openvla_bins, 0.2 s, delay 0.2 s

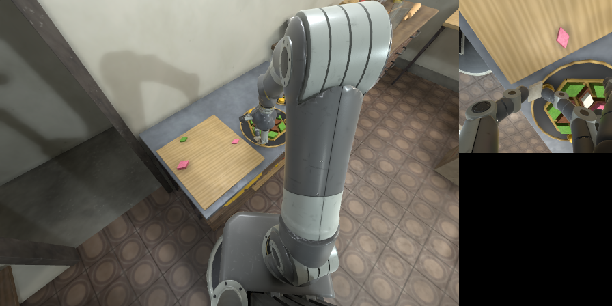R 137 -77 845, -1 53 85, -19 -84 52, 20, tips 0 -23 176, 30 113 166, 0 20 179, -30 113 166. Camera 784, 0 -54 -84

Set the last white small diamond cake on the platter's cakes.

154 105 149 128 142 152 9 128 128 128 128 128 128 128 128 128 128 128 128
